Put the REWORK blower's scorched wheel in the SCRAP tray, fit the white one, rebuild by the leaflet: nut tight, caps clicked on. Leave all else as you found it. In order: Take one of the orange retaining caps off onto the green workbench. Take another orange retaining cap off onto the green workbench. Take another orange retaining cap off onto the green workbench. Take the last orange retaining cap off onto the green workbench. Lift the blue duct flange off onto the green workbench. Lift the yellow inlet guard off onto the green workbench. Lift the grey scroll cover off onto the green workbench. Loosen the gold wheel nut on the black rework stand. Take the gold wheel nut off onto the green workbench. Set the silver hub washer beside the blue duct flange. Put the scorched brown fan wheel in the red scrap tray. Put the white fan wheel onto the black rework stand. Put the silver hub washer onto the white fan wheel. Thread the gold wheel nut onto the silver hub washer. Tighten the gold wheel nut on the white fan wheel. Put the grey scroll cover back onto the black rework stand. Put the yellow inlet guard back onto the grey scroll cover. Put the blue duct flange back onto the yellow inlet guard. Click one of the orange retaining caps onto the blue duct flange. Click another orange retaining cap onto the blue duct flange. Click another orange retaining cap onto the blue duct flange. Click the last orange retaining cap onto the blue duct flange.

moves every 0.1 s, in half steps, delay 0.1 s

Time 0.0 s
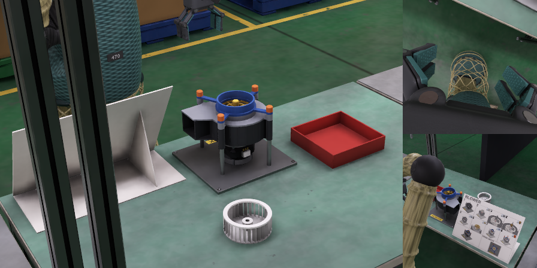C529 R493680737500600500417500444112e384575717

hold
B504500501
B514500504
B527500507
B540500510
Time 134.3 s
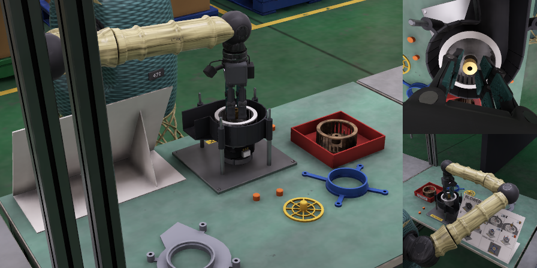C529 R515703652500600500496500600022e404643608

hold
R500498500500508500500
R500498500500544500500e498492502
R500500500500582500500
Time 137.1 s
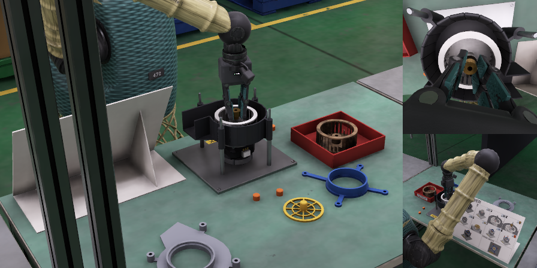C529 R516704653500600501400500505021e411587648

R500498500498606502500
R500498500498604500500e534452579
R500498500498604500500
R500498500498606500500e542458586
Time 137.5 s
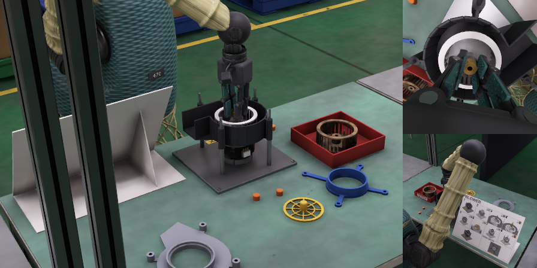C529 R516704653501600501434500575021e418577664

R500498500498606502500
R502498500498598502500e546468585
R502498500498560500500
R500498500498520500500
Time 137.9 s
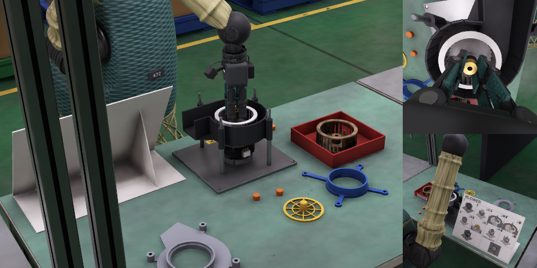C529 R516704653500600501501499600021e426571679

hold
hold
R502498500498500500513
hold
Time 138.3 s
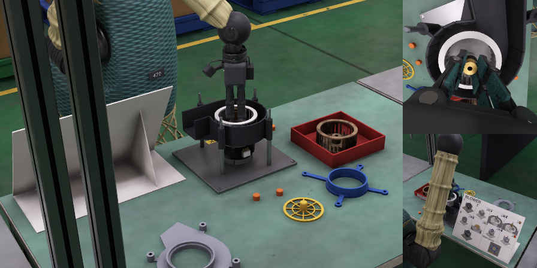C529 R516704653500600500505500600021e426571680

hold
hold
R498500500500474500500
R498500500500432502500e469518442
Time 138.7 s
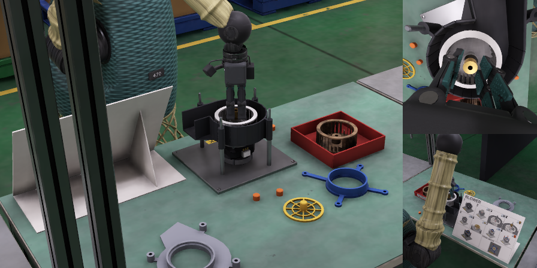C529 R516704653500600500503500600034e426571679

R500500500500404502500
R500500498502396500500e458538412
R500500502502396500500e458544412
R500500502500396500500e462548415
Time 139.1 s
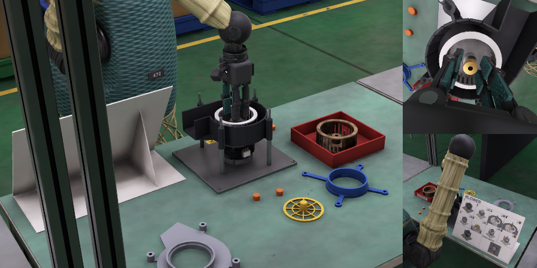C529 R516703653500600500437500578034e417579661

R500502500500396500500
R500500500500396502500e471552426
R500500502500394502500
R500500500502394500500e476554433
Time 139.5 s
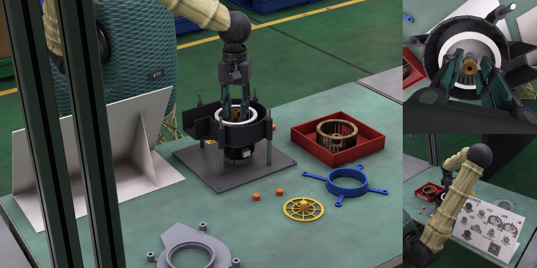C529 R516703653500600500400500510034e411590645

R500500500502396500500e479556437
R500502500500396500500
R500502502500396500500e487554450
R500500502500394500500
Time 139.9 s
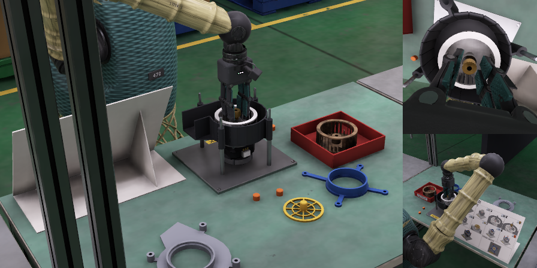C529 R516703653500600500423500436034e406601633

R500500500500394500500e490554455
R500500500500396500500
R502500502500396502500e496550464
R502500502500394502500
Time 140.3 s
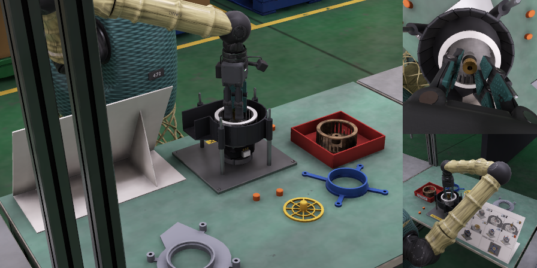C529 R515703653500600500492500400034e404612624

R500502500502394500500e497546470
R500500500502396500500e495546470
R500500502500396500500
R500500502500394500500e500542476
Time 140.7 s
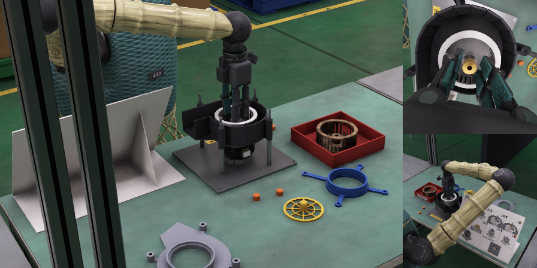C529 R515703653500600500558500418034e404620619

R500500502500394500500
R500502500500394500500e498540478
R500500500500394500500
R500500500500396500500e501538482
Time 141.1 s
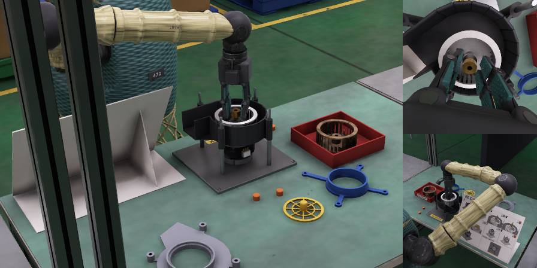C529 R515703653500600500600500495034e404630614

R500498500500396500500
R500500500502396500500e501538484
R500500502500394500500
R500502502500394500500e504534487
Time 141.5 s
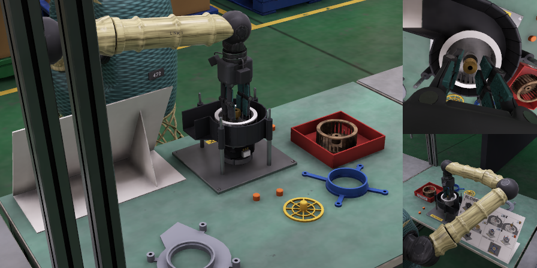C529 R515703652500600500574500567034e404637610

R500500502500394500500
R502500500500394500500e504532489
R500500500500418500500
R500500500500462500500
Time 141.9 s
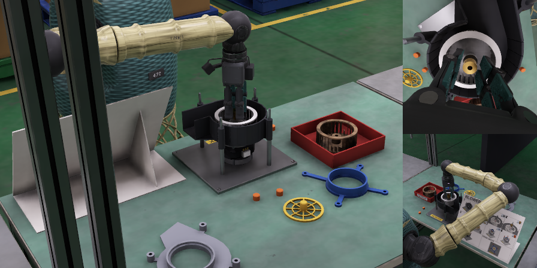C529 R515703652500600500513500599034e404642609

hold
hold
hold
R500500502500500500477
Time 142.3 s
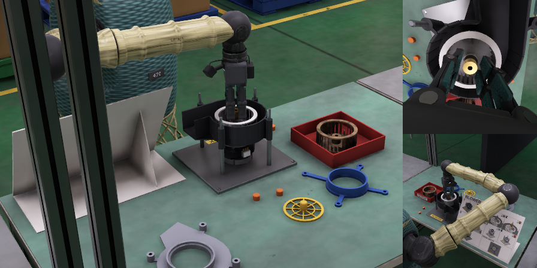C529 R515703652500600500496500600034e404644608

hold
hold
hold
R500500500500524502500e500498500
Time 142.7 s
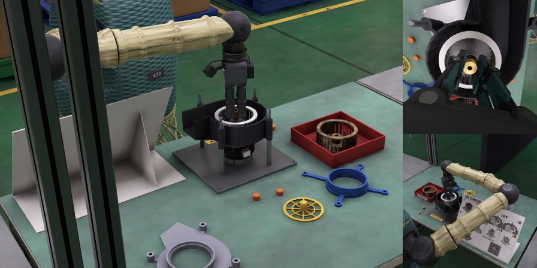C529 R515703652500600500496500600021e404644608

R500500500500566500500
R500500500500596500500e496474509
R500500500500604500500
R500500500500606500500e498470513
